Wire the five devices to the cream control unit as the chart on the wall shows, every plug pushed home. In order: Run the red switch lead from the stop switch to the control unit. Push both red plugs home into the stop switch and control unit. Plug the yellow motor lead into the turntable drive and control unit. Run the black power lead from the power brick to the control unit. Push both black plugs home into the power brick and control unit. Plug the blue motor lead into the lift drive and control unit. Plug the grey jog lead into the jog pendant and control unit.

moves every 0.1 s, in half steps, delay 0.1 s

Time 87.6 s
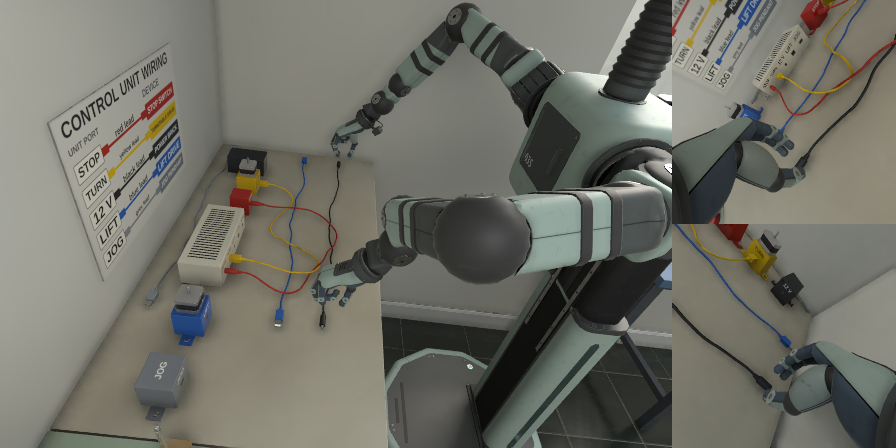C538 R522652539501600501401501514023t513522605i520557606m506558605r492534555e587548525 L517654384501600498598499482024t512479605i520443606m506442606r492466555e544562327

R496514499 L494514492
R490530499 L487530487503502499500
R490538499501498498500 L485540489
R490536497 L487540489e502530494
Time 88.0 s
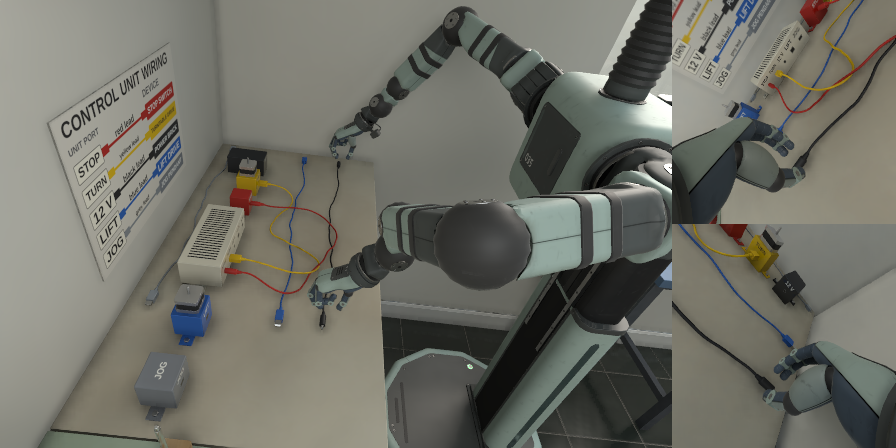C538 R521656539501600501401501514023t513522605i520557606m506558605r492534555e585551524 L516657383501600498598498482024t512479605i520443606m506442606r492466555e545564325

R496528499 L494530494
R502518501 L499518496
R503508499 L503508499
L503504499
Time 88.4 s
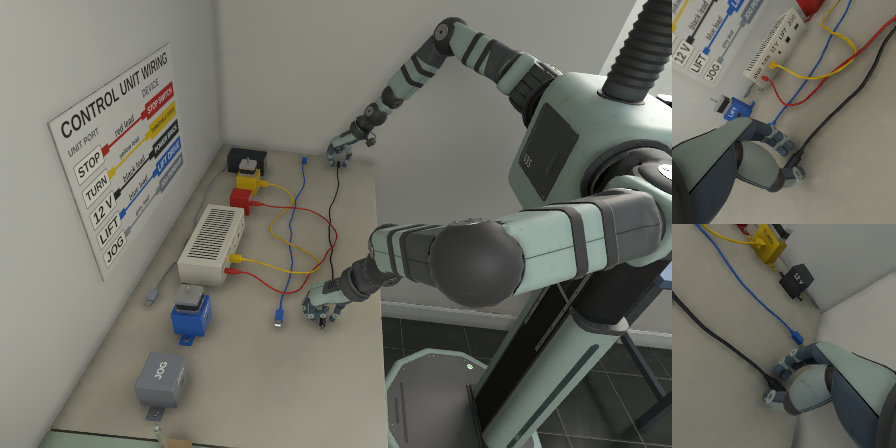C538 R520663539502600501401502513023t513522605i520557606m506558605r492534555e582557523 L513664382502600499598498481024t512479605i520443606m506442606r492466555e545569325

hold
Ri500501500
hold
Ri501501500
Rt500502500i501499500m500499500 Lt500498500i500502500m500502500
R501500496t500505500i500496500m500496500 L501502498t500494500i500505500m500506500
R502502494i500495500 Li500506500
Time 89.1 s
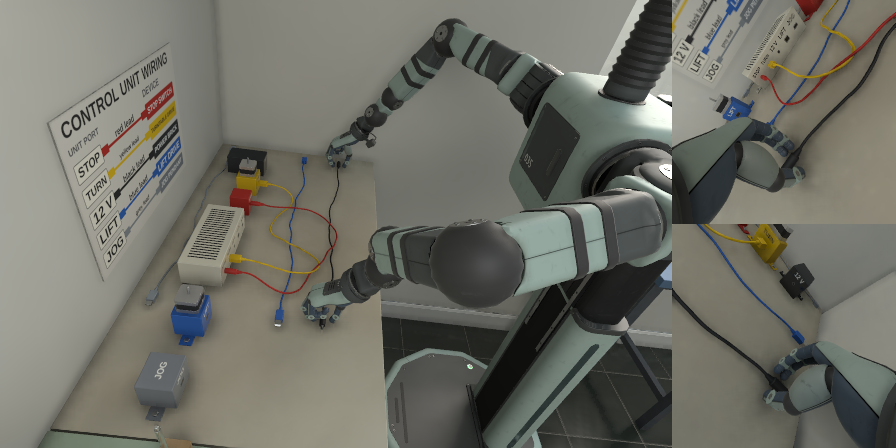C538 R519663539502600501401502513023t513522605i520557605m506558605r492534555e582557523 L513665382501600499598498481024t512479605i520443606m506443606r492466555e545569325

Rt500505500i500495500m500496500 L503504499t500495500i500506500m500506500
Rt500504500i500495500m500495500 Lt500495500i500506500m500506500
Rt499504500i500495500 Lt500495500i500506500m500506500
Rt499504500i500495500m500495500 Lt500495500i500507500m500506500
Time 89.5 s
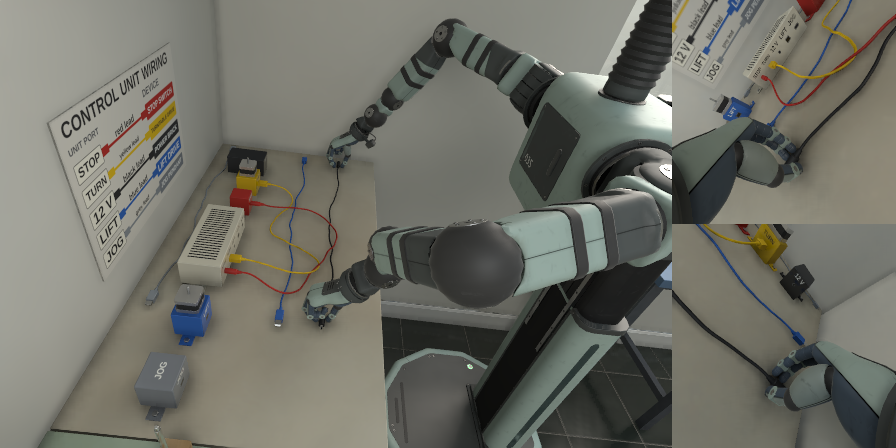C538 R519663538501600501401501513011t513528605i520551605m506552605r492534555e581557523 L513665382501600499598499481010t513473605i520449606m506450606r492466555e545569325

Rt499500500i500495500m499500500 L505504497t500498499i500505499m500502499
Ri500494500 Lt501491497i499505498m499504498r500500499
Rt500506498i499498499m499497499 Lt502484494i498507497m499507496r500500497
Rt501514496i499496498m500494498r500500498 Lt502479492i498509496m499509495
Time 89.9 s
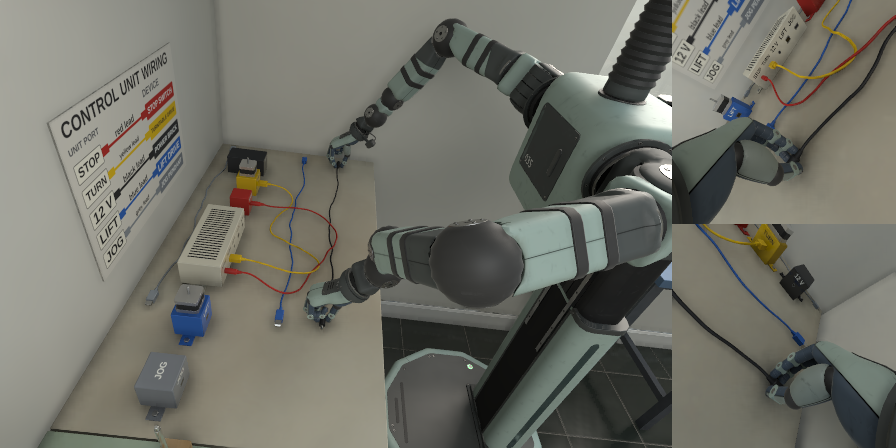C538 R519663538501600501401501513009t512527605i520547606m505551605r492534555e581557523 L513665382501600499598499481007t513472605i520452606m505452606r492466555e545569325

Rt503520493i498494497m500491497
Rt503520492i498492496m500491496r500500497 Li498510496m500510495r500500498
R504498499i498491496 L503500499r500500498
R502480494503490499500t502518493m499490496r500500498 L503484503498508499500r500500498
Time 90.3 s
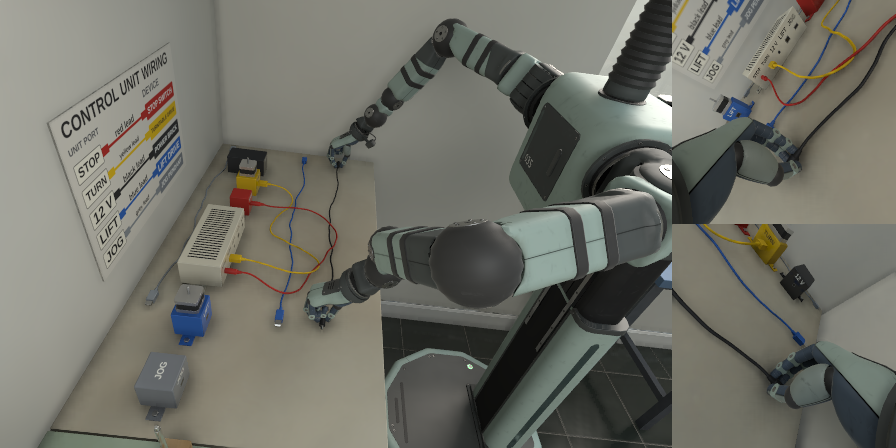C538 R519663538502600501401501513006t513530604i520548605m505550605r492534553e581557523 L513665382501600499598499481006t513471604i520452606m505452605r492466552e545569325

R500460487505478497500r500500498 L501464509499520502500
R503452478505466497500r500500498 L505452518499530502500t501486495i499507497m498507497r500500498
R511458472508458496500 L510456528497538501500
R516468471508448494500r500500498 L515468537497548503500r500499498e504480495
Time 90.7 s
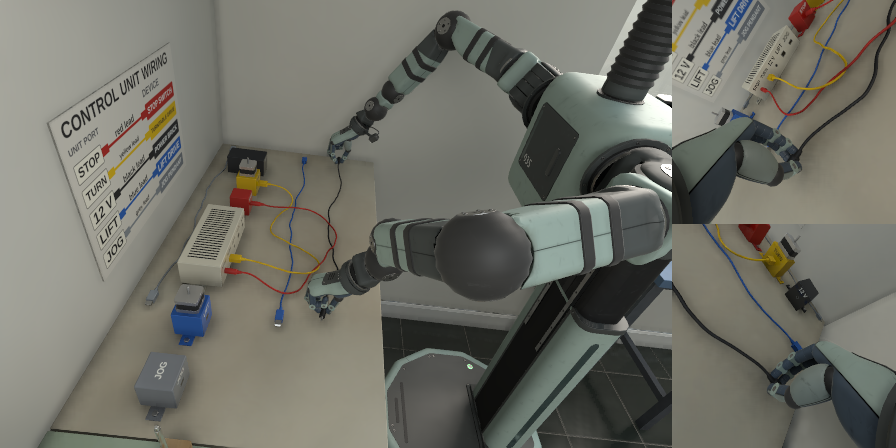C538 R519657536503600504400503498005t513531604i520548605m505550605r492534551e582551523 L513659384501600498595499469006t513471604i520453606m506453605r492466550e545564324

R516480471509440492500 L519480544499554504500i498506498r500499498
R520488471511438493500 L523490547499558504500
R523490468510438495500r500501498 L526494550497560503500
R526490466510438495500 L527494553497558503500r500499499
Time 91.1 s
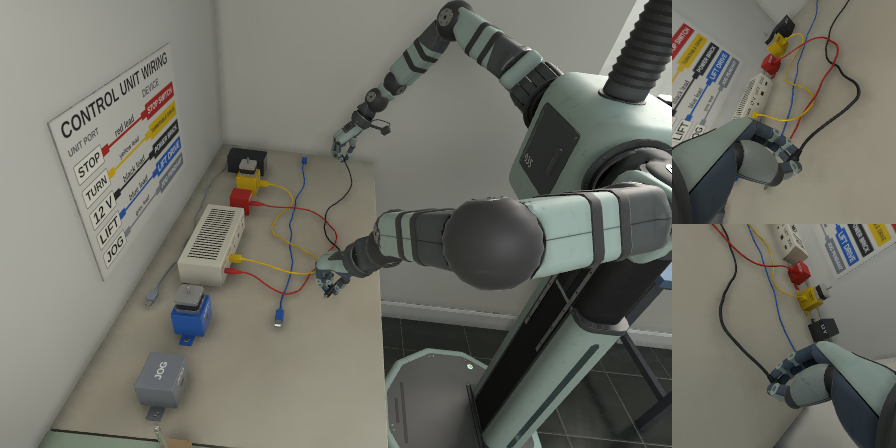C538 R523652531504599514410510458005t513531604i520548605m505550605r492534549e580546520 L517654394497600497576500435006t513471604i520452606m505452605r492465548e546560324

R525492468511438493500 L529494554497558503500e489500528
R528494467511438493500e474488477 L530494552497560503500
R528494467509438492500m500491495r500501499e476488476 L528494549499558504500
R525492468508442494500 L526494548499554504500
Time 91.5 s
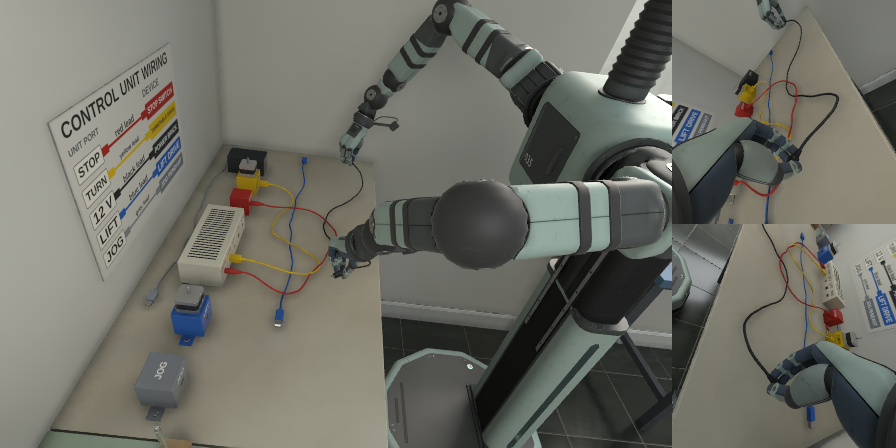C538 R528651524500597523439519423005t513531604i520548605m505550605r492535547e575542515 L523653405493600496541499409006t513471604i520452606m505452605r492464547e543559330

R522494471508446494500 L524494543497548503500
R518494476508456494500 L520496536499542502500
R516496482506466496500 L517498526499532502500
R511496487503480499500 L510498514499518502500
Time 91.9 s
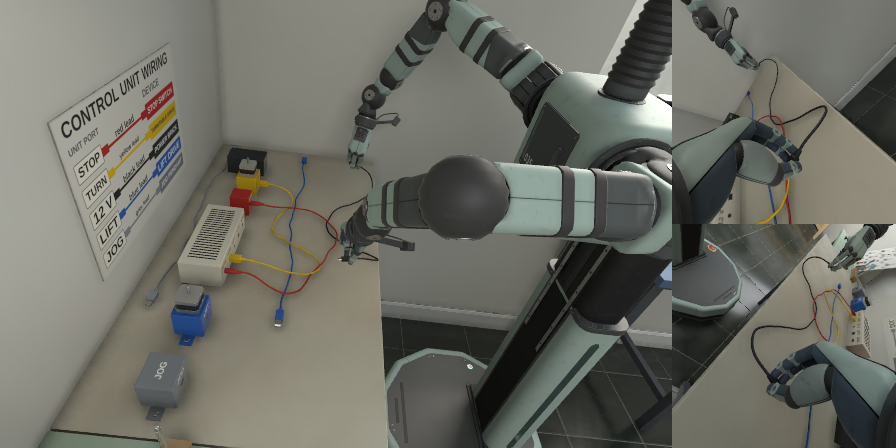C538 R532650519494596529474527407005t513531604i520548605m505549605r492536547e569539509 L527652415490599498505498400006t513471604i520452606m505452605r492464547e541558338

hold
hold
hold
hold
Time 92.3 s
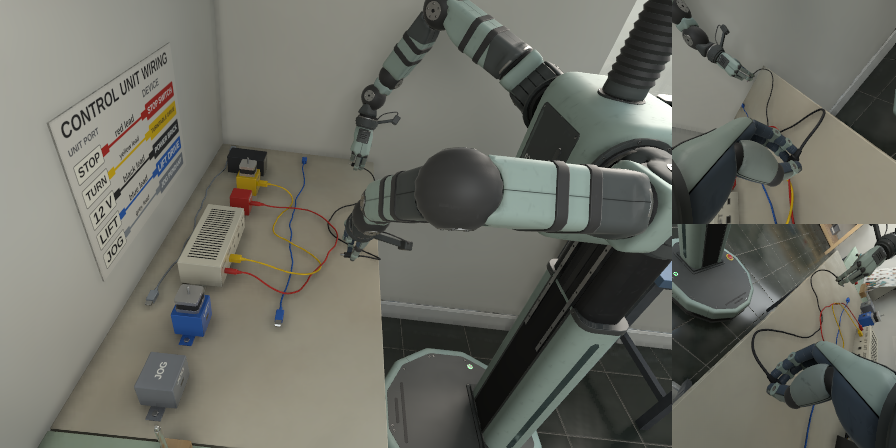C538 R533650517492595529483528405005t513531604i520548605m505549605r492536547e568539507 L528652417489599499497498400006t513471604i520452606m505452605r492464547e541557340

hold
L501500496
hold
R503498499 L501498496
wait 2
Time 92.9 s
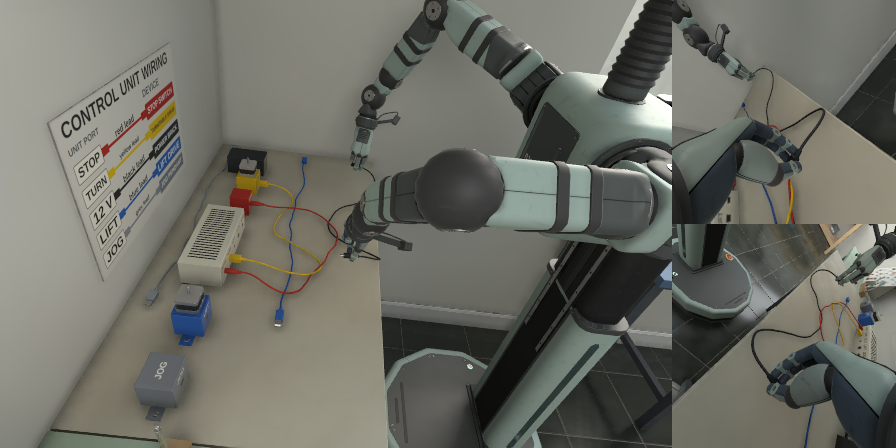C538 R533650517492595529483528406005t513531604i520548605m505549605r492536547e568539507 L528652417489599499497498400006t513471604i520452606m505452605r492464547e541557340

Rt500518493
B506500500
B516500500
B527500500
B535500501
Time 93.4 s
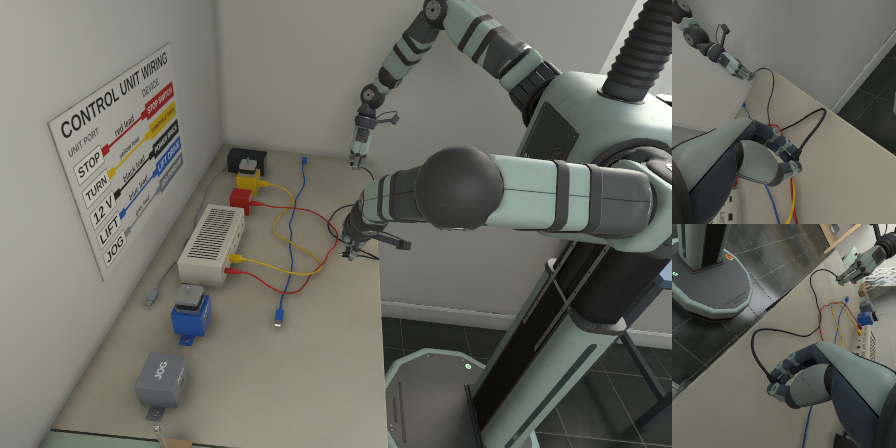C538 R532650517492595529482528406005t513530604i520548605m505550605r492536547e565539507 L526651417489599499497498400006t513471604i520452606m505452605r492464547e538557340

B542500501
B546500500
B547500500
B544500501
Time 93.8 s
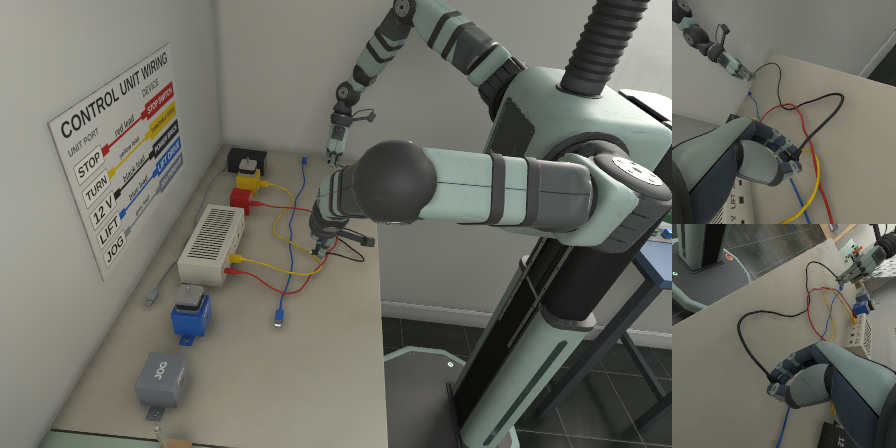C538 R513650518493595529483528405005t513531604i520548605m505550605r492536547e548539508 L508652418489599498497498400006t513471604i520452606m505452605r492464547e521557341

R505496497502500501500 B540500501
R505496497 B533500500
B524500500
B512500500
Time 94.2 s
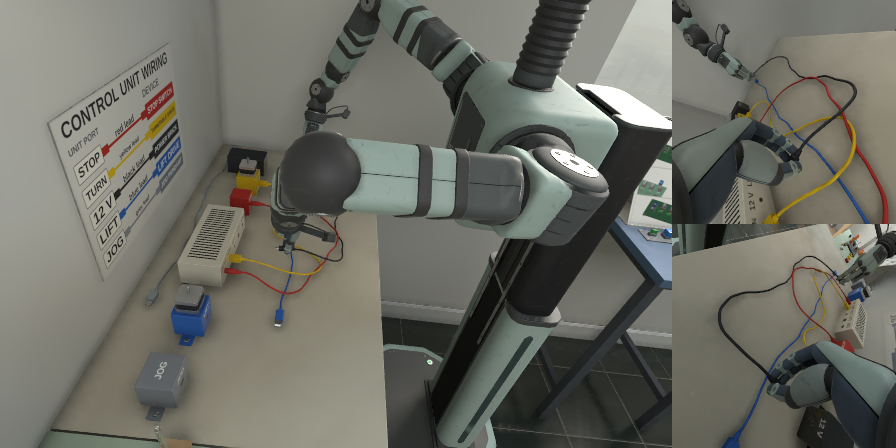C538 R495650519493595530483528406005t513531604i520548605m505550605r492536547e530538508 L490652418489599498497498400006t513471604i520452606m505452605r492464547e504557342

hold
hold
hold
hold
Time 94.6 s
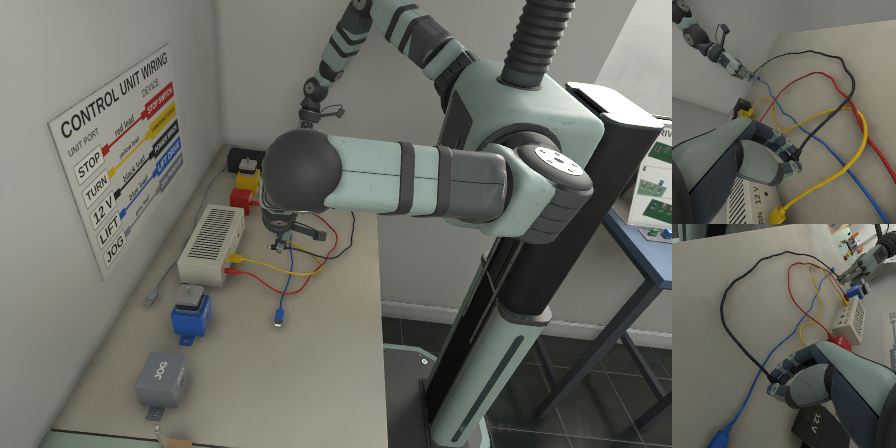C538 R493650519492595530483528406005t513531604i520548605m505550605r492536547e527538508 L488652419489599498497498400006t513471604i520452606m505452605r492464547e500557342

hold
hold
hold
hold
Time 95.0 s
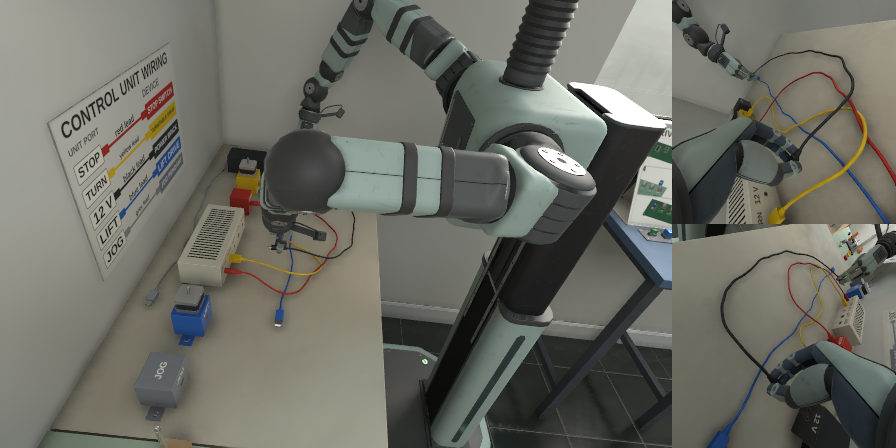C538 R492650519493595530483528406005t513531604i520548605m505550605r492536547e527539508 L487652419489599498497498400006t513471604i520452606m505452605r492464547e501557342

R482504496500494500500 L487506508499506502500
R458514495503490499500 L469514519499512502500
R447520495503486497500 L459520522499514502500
R449520496503486499500 L460520519499514502500
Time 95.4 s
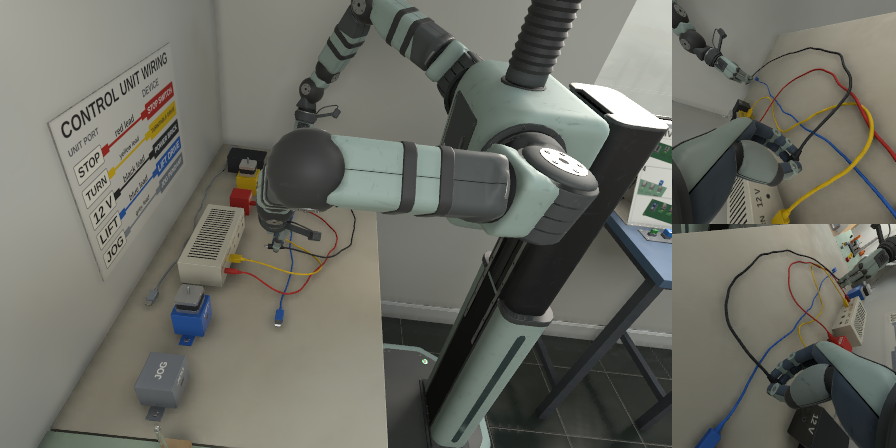C538 R488652519492595530487529405005t513531604i520548605m505550605r492536547e525542507 L484653421488599499493498400006t513471604i520452606m505452605r492464547e500559345

R461514496503486499500 L470516509499512502500
R478508497502488501500 L482510503501510503500
R490504497502494501500 L492504499
L499500497500502500500
